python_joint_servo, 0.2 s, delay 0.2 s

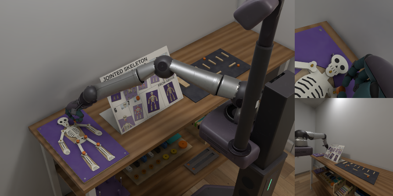R joints -27 83 38 40 105 -39 -125, 667 465 47, 0 0 -100, 95 32 0, 4, tips 18 32 107, 19 57 108, 7 45 63, -10 43 57, -22 41 52. Torso joints 738. Base. Camera -560 1057 1364, 57 -49 -66, -65 -76 0
arm.servo_j([-0.475, 1.445, 0.667, 0.692, 1.841, -0.684, -2.188])
arm.gripper.move(0.004)
arm.move_thumb(0.018, 0.032, 0.107)
arm.move_index(0.019, 0.057, 0.108)
arm.move_middle(0.007, 0.045, 0.063)
arm.move_ring(-0.010, 0.043, 0.057)
arm.move_little(-0.022, 0.041, 0.052)
torso.move(0.738)
base.move(0.000, 0.000, 0.000)

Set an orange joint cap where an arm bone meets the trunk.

arm.servo_j([-0.493, 1.488, 0.669, 0.643, 1.841, -0.696, -2.211])
arm.gripper.move(0.000)
arm.move_thumb(0.018, 0.038, 0.104)
arm.move_index(0.020, 0.052, 0.105)
arm.move_ring(-0.011, 0.042, 0.056)
arm.move_little(-0.021, 0.041, 0.052)
